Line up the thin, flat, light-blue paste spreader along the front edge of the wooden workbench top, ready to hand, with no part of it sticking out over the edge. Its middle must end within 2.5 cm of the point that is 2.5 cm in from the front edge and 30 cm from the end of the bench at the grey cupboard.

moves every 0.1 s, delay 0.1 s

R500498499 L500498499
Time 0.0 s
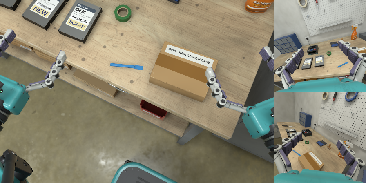C573 R550631309466507594594499534116e543561181 L443636323540509591591504459116e466561215

L505504503499503501500
L512512509498507504500
R500499498 L517522515496511507500
L520529518494515508500
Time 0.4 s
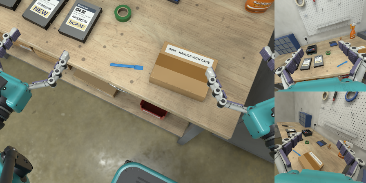C573 R550631309466507594594499534116e543561180 L446638325544512589589506455116e464561217

L519532517493517509500
L517532515493518510500
L515531513493519511500
L513530511493519511487
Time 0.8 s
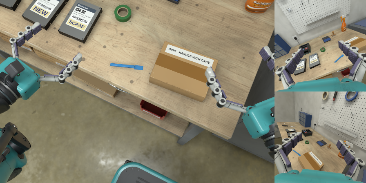C573 R550631309466507594594499534116e543561180 L452650332559523578578511438116e454562230

L512529510493519510500
L512529510493518510476
L511528510493518511500
L511528509493518511486
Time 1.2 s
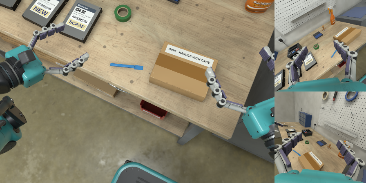C573 R550631309466507594594499534116e543561180 L457661336571537561560514421090e448565241

L510528508493519511500
L510529507493518510485
L510529507493518510500
L511529507493518510485
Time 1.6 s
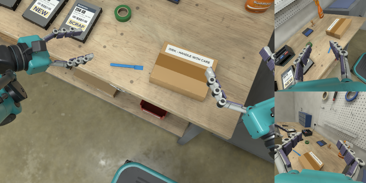C573 R550631309466507594594499534116e543561180 L460671339576550541539514409065e445569251

L511530507493518511500
L511531507493518511486
L512532507493518511500
L513533507494518510500
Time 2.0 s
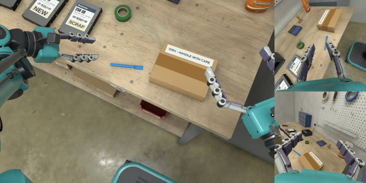C573 R550631309466507594594499534116e543561180 L464683342576562519517509402040e444575262

L514535506494518510500
L516537505494517510500
L516535504495514508500
L515529502496510506500
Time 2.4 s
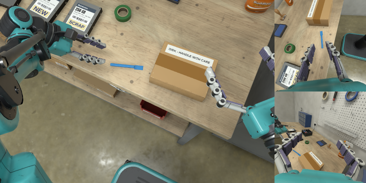C573 R550631309466507594594499534116e543561180 L469696345570572498495503400040e445582274

L511519500
L506509499
hold
hold
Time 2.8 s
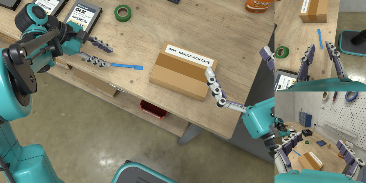C573 R550631309466507594594499534116e543561180 L472703345567574492488500401040e447588280

hold
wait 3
L501496498
hold
hold
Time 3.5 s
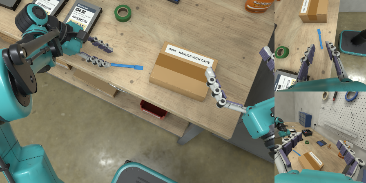C573 R550631309466507594594499534116e543561180 L472702345567574492488500401040e447588280

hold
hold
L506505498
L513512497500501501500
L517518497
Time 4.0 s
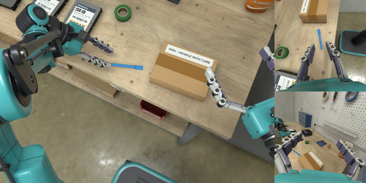C573 R550631309466507594594499534116e543561180 L473703345567574492488500401040e448588280

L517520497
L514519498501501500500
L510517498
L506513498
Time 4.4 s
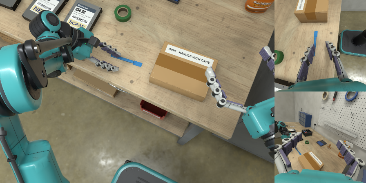C573 R550631309466507594594499534116e543561180 L479711345566574491487500401040e450591284

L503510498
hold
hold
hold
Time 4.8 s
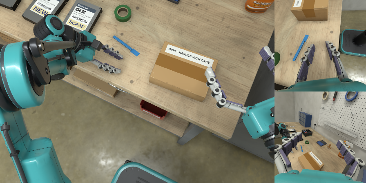C573 R550631309466507594594499534116e543561180 L480714344566574492487500401040e450594286

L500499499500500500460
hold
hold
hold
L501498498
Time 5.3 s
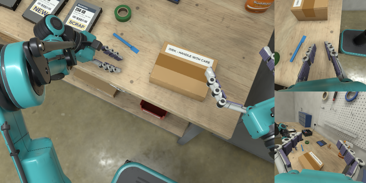C573 R550631309466507594594499534116e543561180 L480715344566574491487500401023e450595287

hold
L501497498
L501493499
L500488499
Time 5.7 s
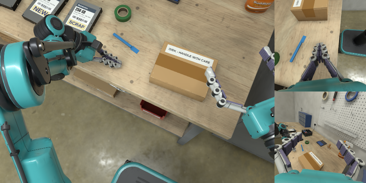C573 R550631309466507594594499534116e543561180 L480714344566574491487500401000e450594286

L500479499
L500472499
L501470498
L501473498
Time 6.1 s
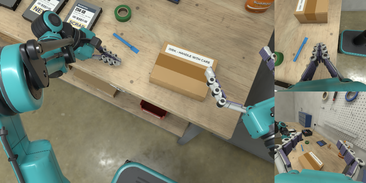C573 R550631309466507594594499534116e543561180 L480709344566574491487500401000e450591283

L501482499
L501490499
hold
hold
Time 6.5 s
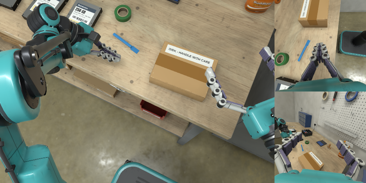C573 R550631309466507594594499534116e543561180 L480702344566575491487500401000e451587280

hold
L501498510500505501524
L501499521501510503500
L502500529501515504500
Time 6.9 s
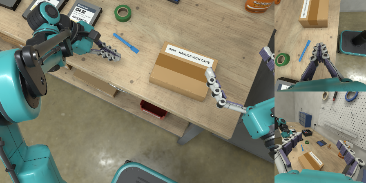C573 R550631309466507594594499534116e543561180 L480702346565575490484500401003e451587280

L502501531502518504500
L503501530502520504500
L502501529502520505500
L502503529502520505500
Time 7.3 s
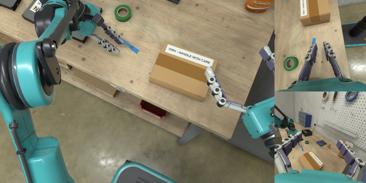C573 R550631309466507594594499534116e543561180 L481703357558578477463501407024e454594287

L502505529503520505500
L502511527503519504500
L502516524502516504500
L502519517501511503500
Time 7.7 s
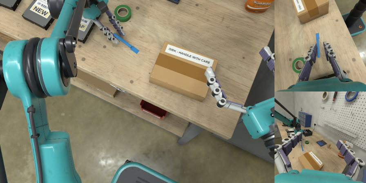C573 R550631309466507594594499534116e543561180 L481706367547582467442500419024e457605295

L502519510501506502500
L501516504
L500512501
L500506499
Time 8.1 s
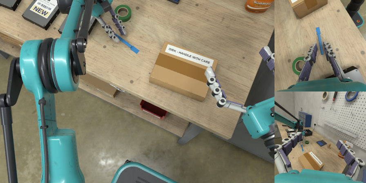C573 R550631309466507594594499534116e543561180 L482713371543583464436499423024e459615300

hold
hold
L500499499500500500476
hold
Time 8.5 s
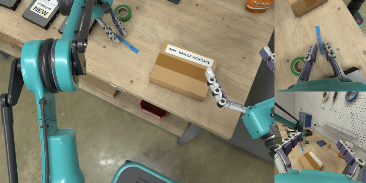C573 R550631309466507594594499534116e543561180 L482714371543583464436500423024e459616300

hold
hold
hold
hold
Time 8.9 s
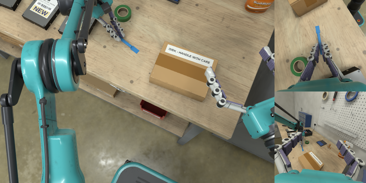C573 R550631309466507594594499534116e543561180 L482715371543583464436499423009e459616300

L501497498
L501493498
L501487499
L500478499
L500472499
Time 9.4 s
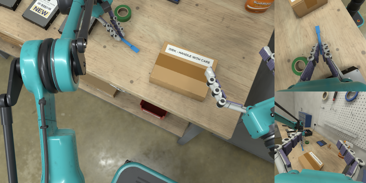C573 R550631309466507594594499534116e543561180 L482712371543583464436499423009e459615300

L500470499
L501473498
L501481498
hold
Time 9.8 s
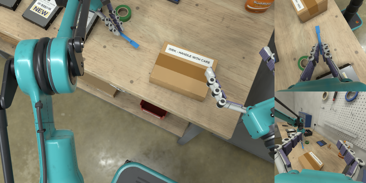C573 R550631309466507594594499534116e543561180 L482703371542583464436499423009e459610298

hold
L500497499
hold
hold
L503490491500499500500
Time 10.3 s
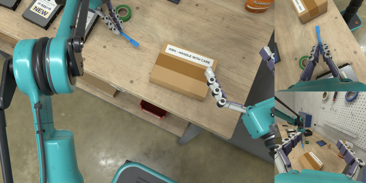C573 R550631309466507594594499534116e543561180 L482702371543583464436499423009e459609297

L507481482501498500500
L512477468501496500500
L517478456500495500500
L520484447500494500500
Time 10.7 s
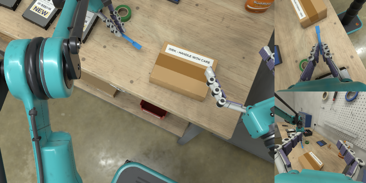C573 R550631309466507594594499534116e543561180 L484697365544583466438500421009e460602293

L521491443499493500500
L522496441499493499500
L522499440499493499500
L522500441500493499500
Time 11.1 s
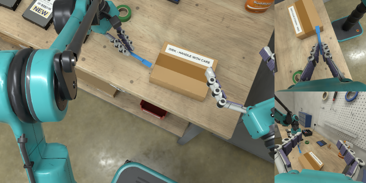C573 R550631309466507594594499534116e543561180 L491694345547583470445500416009e462586281

L521503444500493500500
L517515455500494500500
L512527468499495500500
L507535482
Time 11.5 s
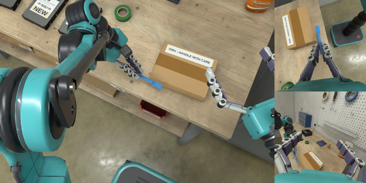C573 R550631309466507594594499534116e543561180 L498698327549583474452501412009e464578271

L503535491
L501530495
L500524496
L500518497
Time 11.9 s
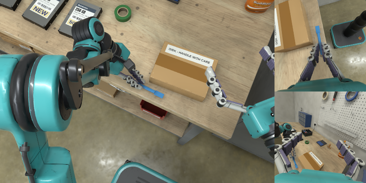C573 R550631309466507594594499534116e543561180 L499710324550583474454500411009e465583277

L500513499
hold
hold
hold
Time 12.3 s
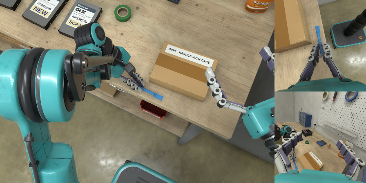C573 R550631309466507594594499534116e543561180 L499714324550583474454500411009e465587281

hold
L501498498501500500510
L501499499501500500508
hold
hold
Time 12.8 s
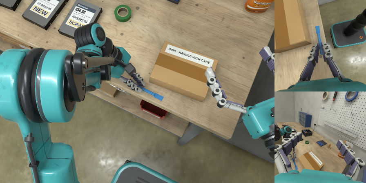C573 R550631309466507594594499534116e543561180 L499714324550583475454501411017e465587281

L500498499
hold
L499492499
L498483499
L494470501500500500520
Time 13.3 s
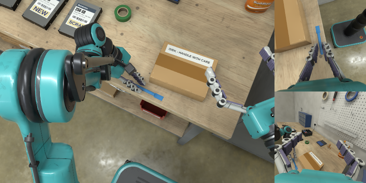C573 R550631309466507594594499534116e543561180 L499714324550583475454501411017e465586280

L489458504
L482452508500500500540
L477451510500500500540
L475457511500500500540
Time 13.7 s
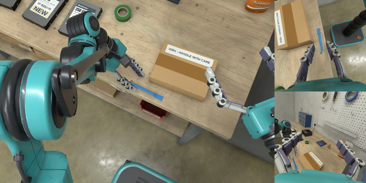C573 R550631309466507594594499534116e543561180 L495702326549583475454500411055e463579273

L477464510500500500540
L483475508500500499534
L491486504
hold
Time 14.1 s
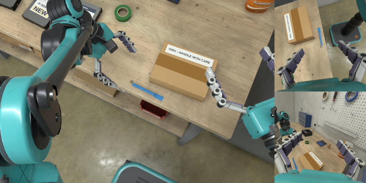C573 R550631309466507594594499534116e543561180 L487689330550583474454500411116e460575266

hold
hold
hold
hold
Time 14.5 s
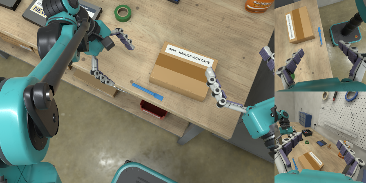C573 R550631309466507594594499534116e543561180 L487688330550583474454501411115e460575266

hold
hold
hold
hold
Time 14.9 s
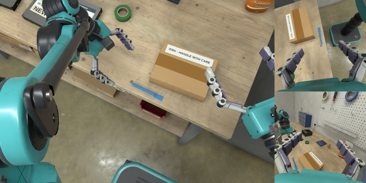C573 R550631309466507594594499534116e543561180 L487688330550583474454501411115e460575266

hold
hold
hold
hold
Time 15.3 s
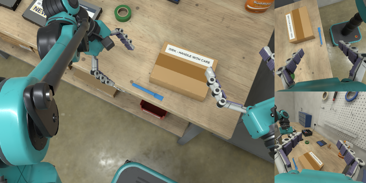C573 R550631309466507594594499534116e543561180 L487688330550583474454501411115e460575266

done
